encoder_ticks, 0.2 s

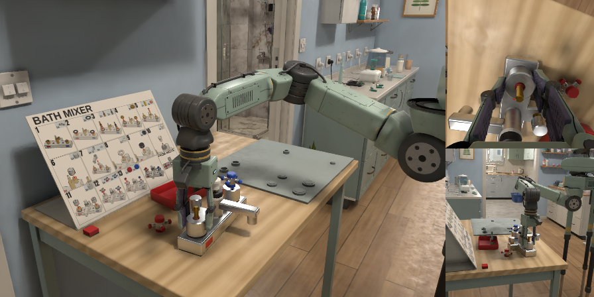R joints 25 108 -92 99 108 -85 158, 689 222 69, 0 0 -100, 100 8 0, 45. Torso joints 601. Base. Camera 366 866 495, 35 -87 -34, -93 -38 0
2332,3280,1005,3173,3273,1075,3849,45,601,0,0,2048

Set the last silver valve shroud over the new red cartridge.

2333,3280,1004,3175,3272,1076,3849,56,601,0,0,2048
